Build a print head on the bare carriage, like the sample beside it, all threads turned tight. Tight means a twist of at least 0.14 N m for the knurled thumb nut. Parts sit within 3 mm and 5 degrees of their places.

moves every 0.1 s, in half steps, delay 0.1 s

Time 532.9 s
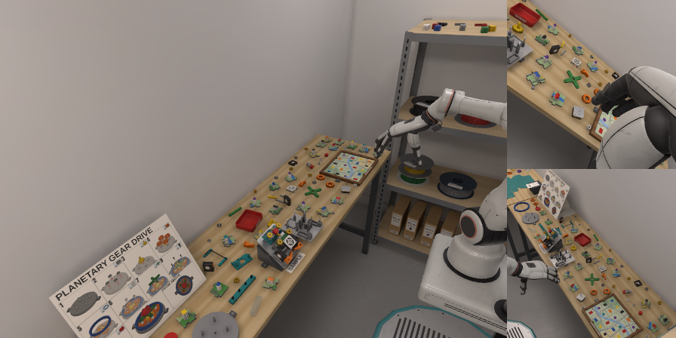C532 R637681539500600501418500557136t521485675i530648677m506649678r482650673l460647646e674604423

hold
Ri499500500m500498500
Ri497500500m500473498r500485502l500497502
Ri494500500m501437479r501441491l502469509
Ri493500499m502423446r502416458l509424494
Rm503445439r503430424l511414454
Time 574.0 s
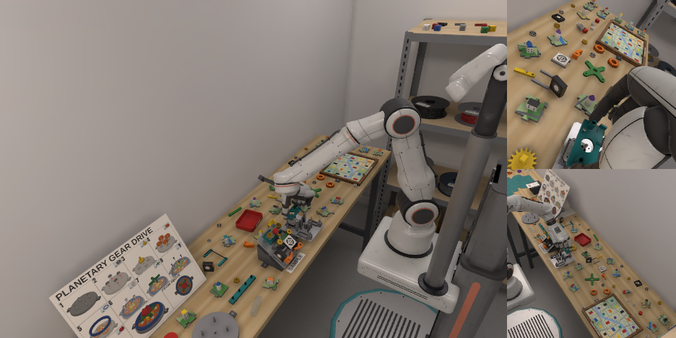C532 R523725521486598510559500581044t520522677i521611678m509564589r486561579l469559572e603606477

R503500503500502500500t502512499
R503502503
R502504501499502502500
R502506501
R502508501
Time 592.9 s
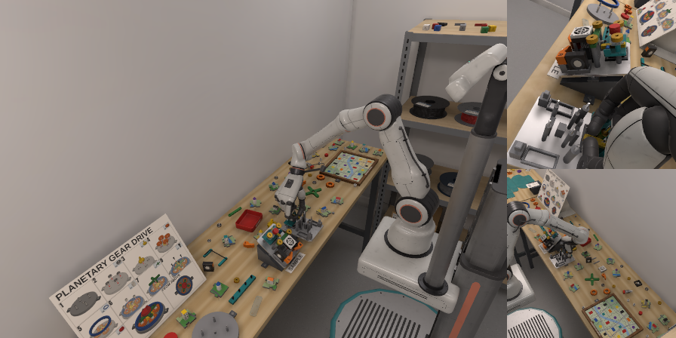C532 R530738522516598488430503429000t524552655i526579657m509564589r486562579l469560572e600612502

R502492501
R502484501
R500472500i500501500m500499504r500499502l500499502
R501466498t500501500m500498509r500500505l501497507
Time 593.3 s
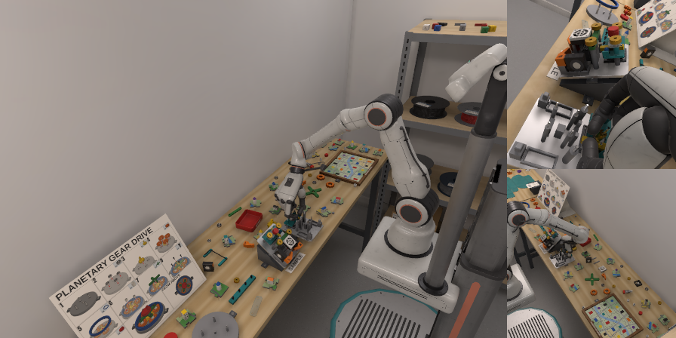C532 R530735522516598488430503429000t524551655i526580657m509563590r486561580l469560573e601611501

R503464499t500502500m500497511r500498505l501498505
R503468499m500499510r500497509l501498507
R502480501m499500507r500497507l501498505
Rm499500503r500498506l501499505
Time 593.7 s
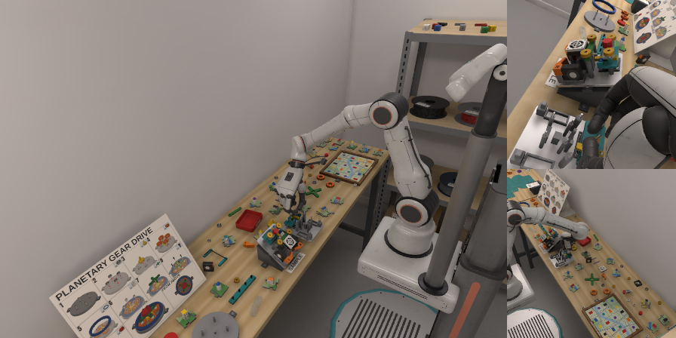C532 R530729522516598488430503429000t524553655i526581657m509561603r486558590l469556581e604609499

Rm500501503r500500503
Ri499500500m500501502r500500503l500500502
R498496499t500497500i499502500
R480486497503502503500t500492500i499508500
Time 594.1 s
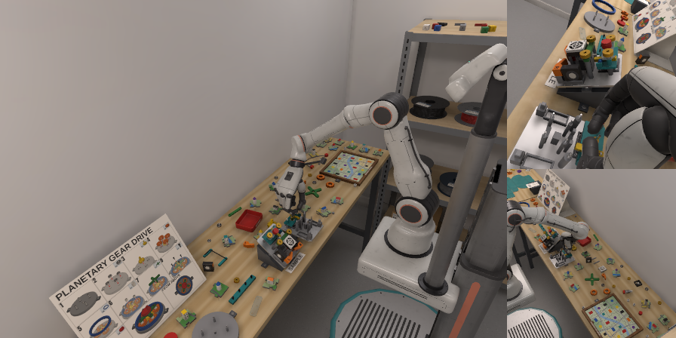C532 R530729522516598488430502429000t524552655i526581657m509562605r486557593l469556584e603609499

R455474496506506507500t500492500
R424472493507508509500
R401476491509508510500
R391484489509508510500
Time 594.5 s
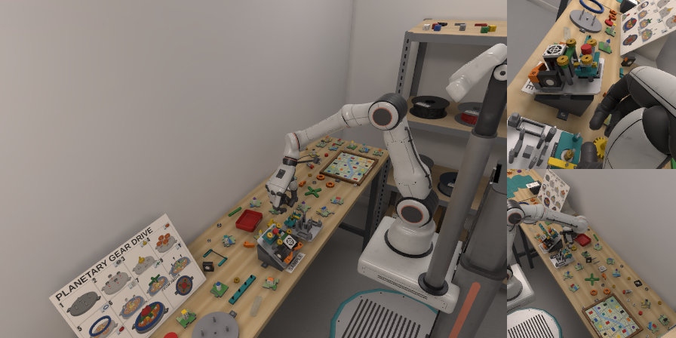C532 R514724521510599492426502433010t524544655i525589657m509562605r486557594l469556585e600610497

R387492488510508512500
R386500485510508514500
R387506481510508514500
R390512480510508512500
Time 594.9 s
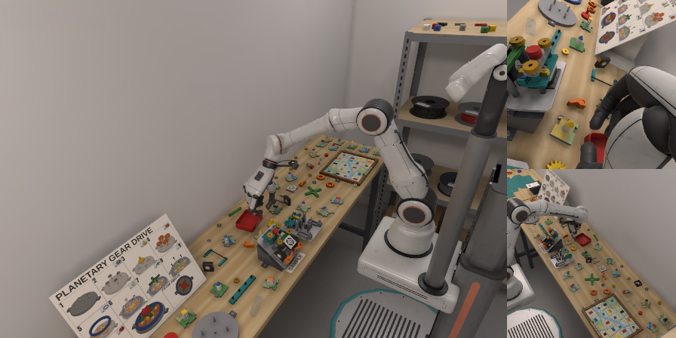C532 R488724518503600499422502437010t524544655i525589657m509562605r486557594l469556585e590615497

R391516478510508512500
R391520478510508514500
R391522476510508514500
R392526475510506512500
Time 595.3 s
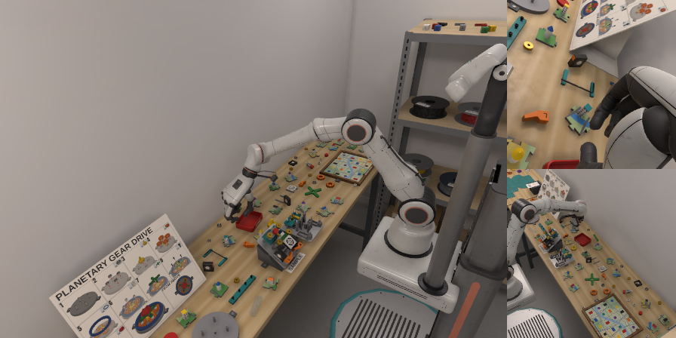C532 R463728513497600505419501442010t524544655i525589657m509562605r486557594l469556585e577623497

R392528475508506512500
R398532475508506512500
R407532476508506512500
R424530480507504509500
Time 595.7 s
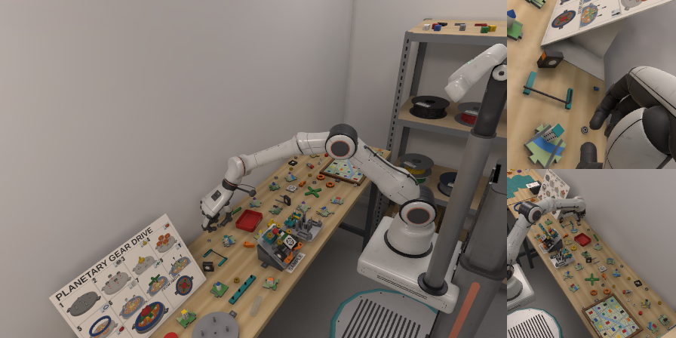C532 R440735508493599511416500446010t524544655i525589657m509562605r486557594l469556585e563636495

R445526486505504508500
R472516494
R493504497
hold
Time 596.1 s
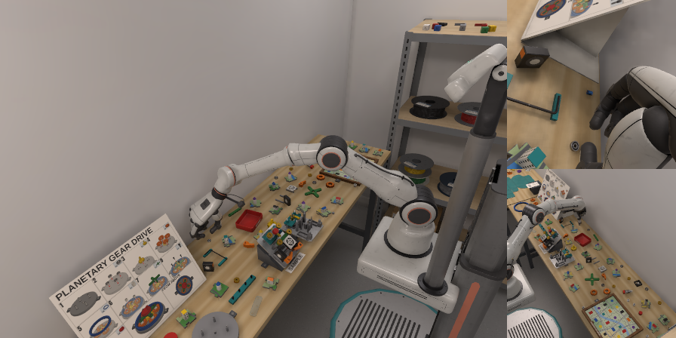C532 R432739506490599514415499447010t524544655i525589657m509562605r486557594l469556585e559642493

hold
hold
hold
R503498503
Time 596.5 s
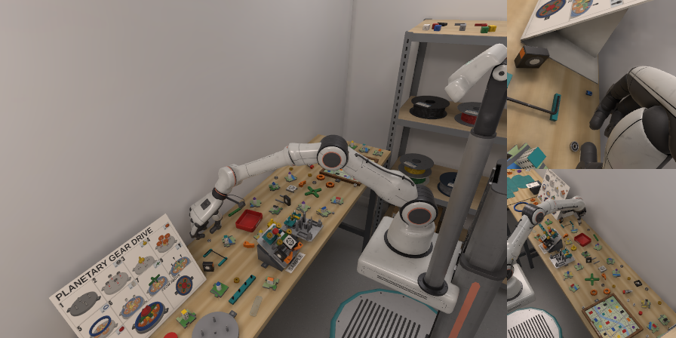C532 R432739505489598514415498447010t524544655i525589657m509562605r486557594l469556585e559642493

hold
hold
hold
R504512500
R504528500
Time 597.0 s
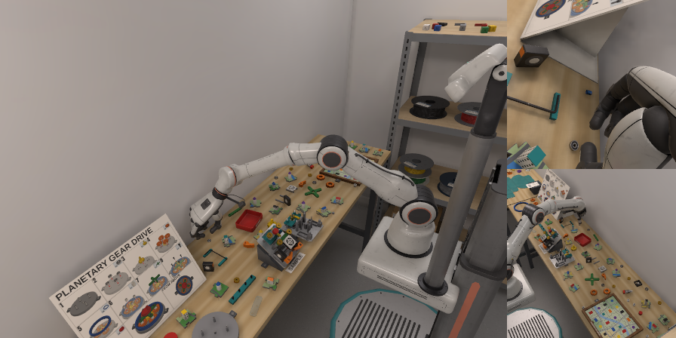C532 R432739506489598514415498447010t524544655i525589657m509562605r486557594l469556585e559642494

R502540501
R499538502
R501530503
R504520501
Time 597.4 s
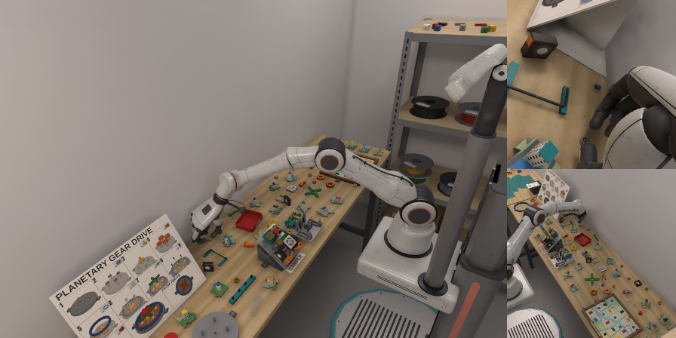C532 R432748506490599514415498447010t524544655i525589657m509562605r486557594l469556585e556646494

R504510501
Ri499501500
hold
hold
Rt500504500i500498501
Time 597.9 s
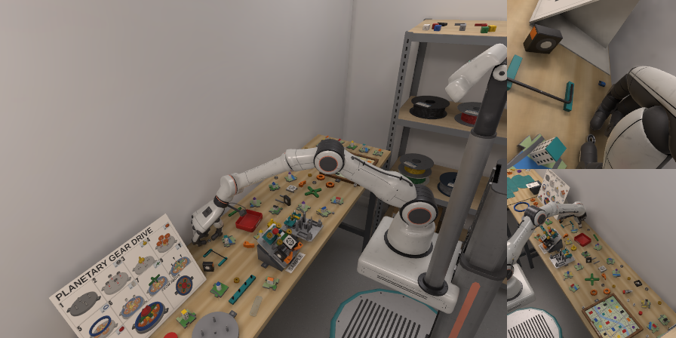C532 R432750506489598514415498447010t524544655i525589656m509562605r486557594l469556585e556646494

Rt500505500i500496501
hold
Rt500503500i500495500
Rt500502500i500495500
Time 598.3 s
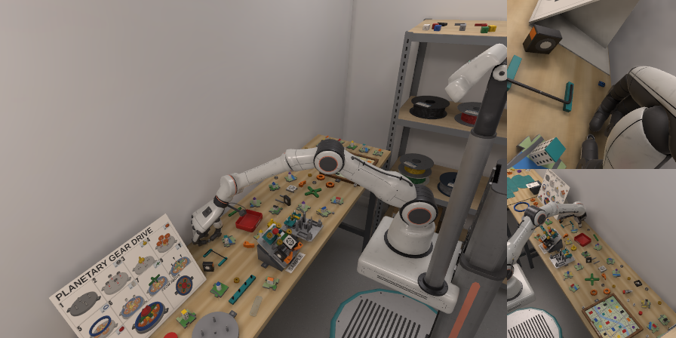C532 R432750506489598514415498447003t524549655i525585656m509562605r486557594l469556585e556646494

Rt500502500
Rt500503500i500496501
Rt500503500i500496501
Rt500499500i500499501
Rt500501499i500499499m500500499r500500499l501500499
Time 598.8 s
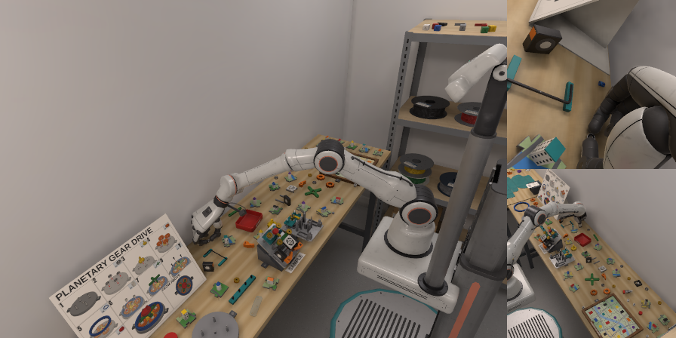C532 R432749506489598514415498447000t524551655i526582657m509562605r486557594l469556585e556646494

Rt501503498i501497498m500500495r500500496l501501496
Rt501505498i501496498
R504500500t501504498m500500495r500500496l501501496
R504496500i500496499m500500496r500500496l501501497
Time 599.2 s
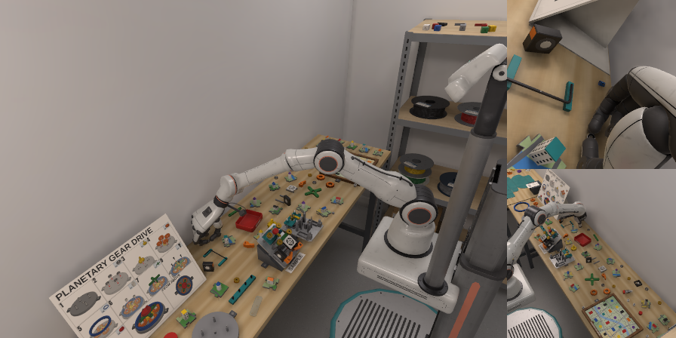C532 R432750506489598514415498447000t524551655i526582656m509562601r486557590l470556581e556646494

R504488500m500500496r500500496l500501497
R502478501m500500496r499501496l500500497
R502470501m500500496r499501496l500501497
R503470499
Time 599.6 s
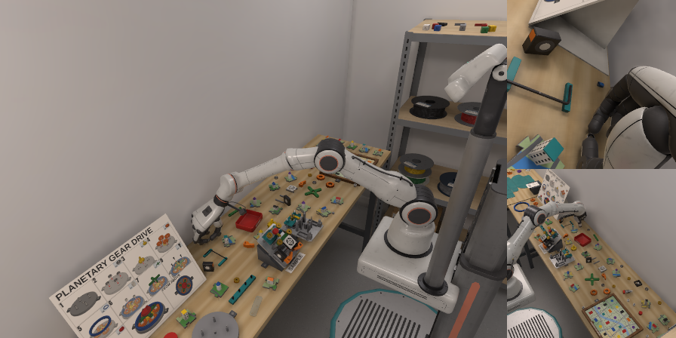C532 R432747506489598514415498447000t525551655i526582657m509562595r486558585l470557577e557644494

R503474499m500501497r500501497l500501497
R502482501
Rr500502498
hold
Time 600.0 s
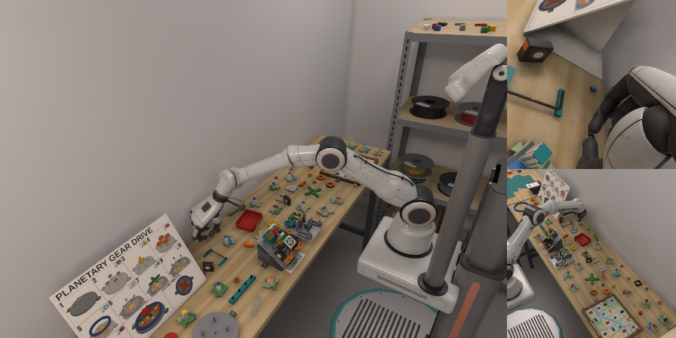C532 R432743506489598514415498447000t525551655i526582657m509563592r486559582l469559574e558643494

hold
hold
hold
R503498499
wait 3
R521480508500514500500
R543460516500528500500
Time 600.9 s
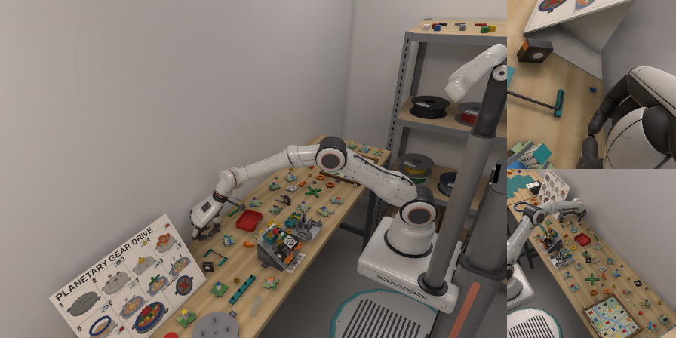C532 R433742507490599514413498451000t525551655i526582657m509563592r486560581l469559574e559641493

R571446527500540500500
R591450532500546500500
R594460529500544500500
R589470525501540498500
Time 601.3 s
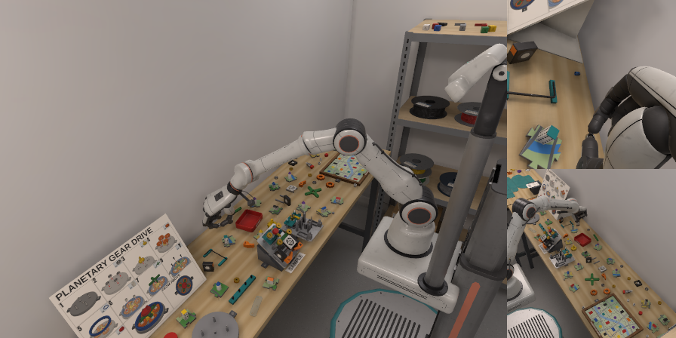C532 R450731513493599515402496481000t525551655i526582657m509563592r486560581l469559574e575622490

R584476521501536496500
R579480517501532496500
R575486515501530496500
R575488515503530497500
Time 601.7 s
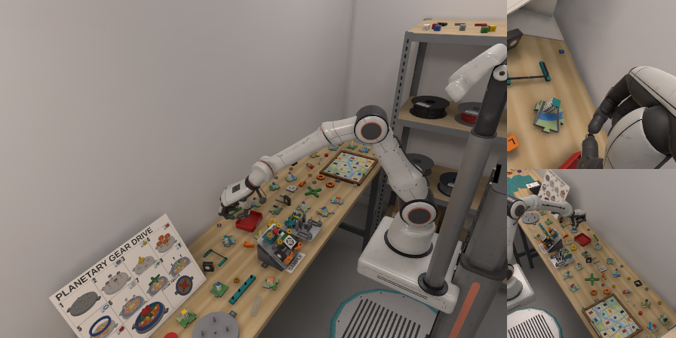C532 R468727517498599516400497506000t525551655i526582657m509563592r486560581l469559574e589612486

R580488515503530497500
R582488514501530496500
R587490513501532496500
R601490514501534496500
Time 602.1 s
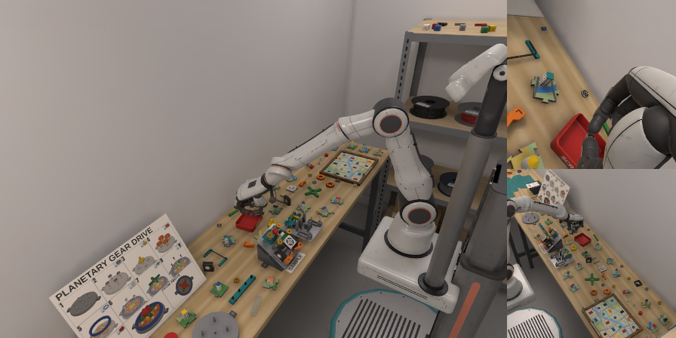C532 R485725520502599516404497529000t525551655i526582657m509563592r486560581l469559574e602606482

R616490516501536496500
R622490516501536498500t499504499i501495498
R622494516503532497500
R617506514501526496500
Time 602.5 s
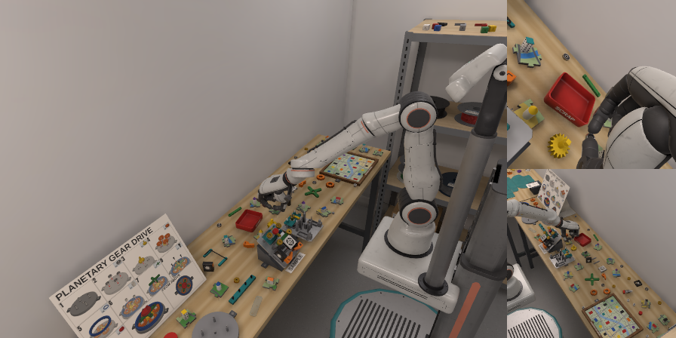C532 R511724523505599515415496553000t524551655i526581657m509563592r486560581l469559574e620602477

R603520511501522496500
R571536510
R537542505501504496500
R515530501
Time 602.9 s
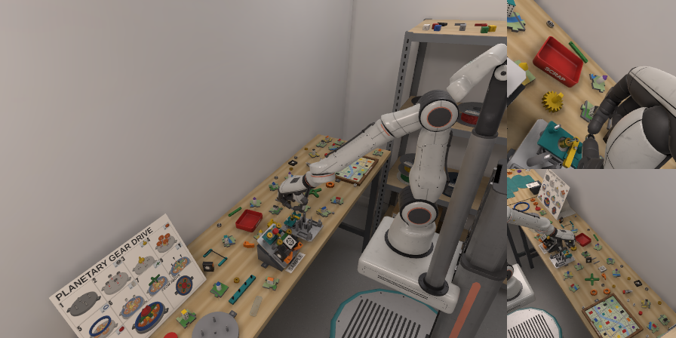C532 R527730525507599515421497561000t523550655i526581657m509563592r486560581l469559574e627601475

R506510500
hold
hold
hold
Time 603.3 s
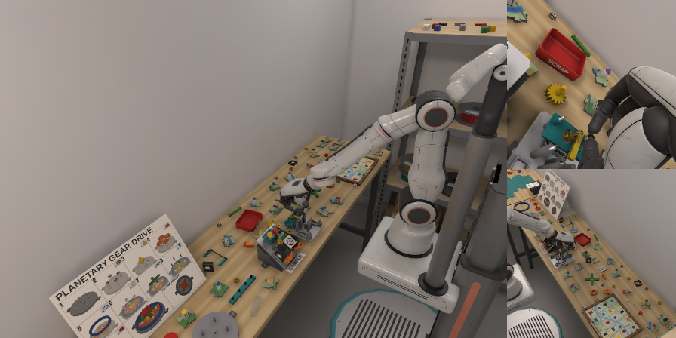C532 R527731525508599515421497561000t523550655i526581657m509563592r486560581l469559574e626601475

hold
R500500500
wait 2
R502500501
Rt502505498i501496498
hold
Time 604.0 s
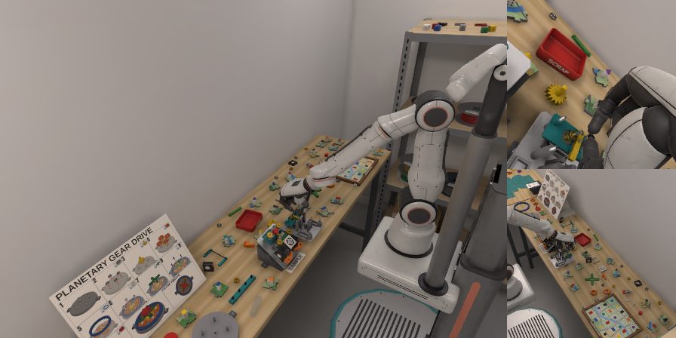C532 R527732525508599515421497561000t523550655i526581657m509563592r486560581l469559574e626601475

R500506500
R498520499
R498522499
hold
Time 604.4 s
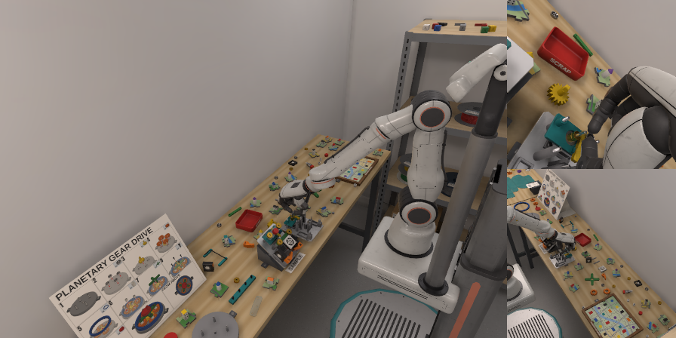C532 R526735525509599515421498561000t526551655i526581657m509563592r486560581l469559574e623601476

hold
hold
R509502504
R513502505
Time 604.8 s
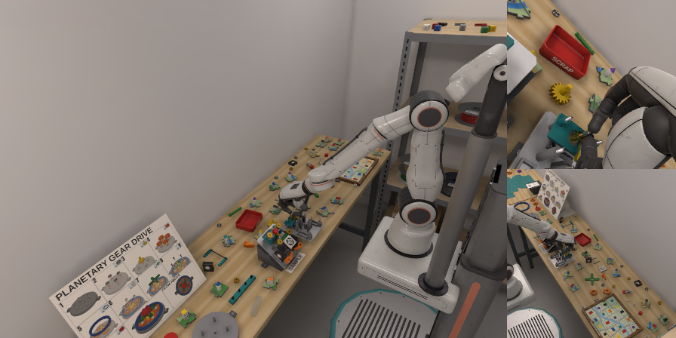C532 R526735525509599515421498561000t526551655i526582657m509563592r486560581l469559574e622601476

Rt497503498
hold
hold
R509504505
